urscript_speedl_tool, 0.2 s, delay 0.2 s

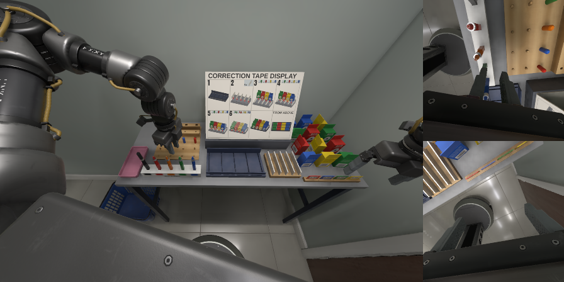R 478 387 198, 0 100 0, 96 0 -27, 110. L -151 446 346, 0 100 0, 35 0 94, 25. Camera 597, 0 76 65, 100 0 0

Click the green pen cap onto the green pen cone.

speedl(in_tool([0.000, 0.000, 0.000, 0.00, 0.00, 0.00]), a=5) # right
rq_move(0) # right
speedl(in_tool([0.059, 0.112, -0.001, 0.01, -0.02, -2.14]), a=5) # left
rq_move(197) # left
